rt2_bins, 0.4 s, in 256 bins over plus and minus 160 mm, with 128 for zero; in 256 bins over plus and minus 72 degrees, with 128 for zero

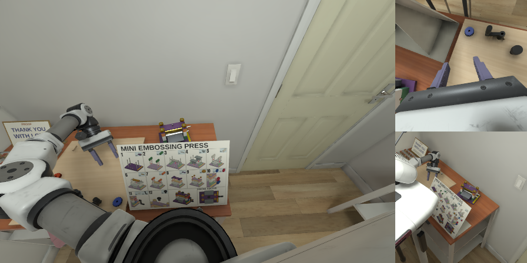R 672 280 134, -57 -23 -79, -33 94 -3, 56. Base. Head -15 46. Camera 248 -21 654, 67 -18 -72, -26 -97 0

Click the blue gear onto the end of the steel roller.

0 57 132 100 124 144 129 125 128 128 128 128 128
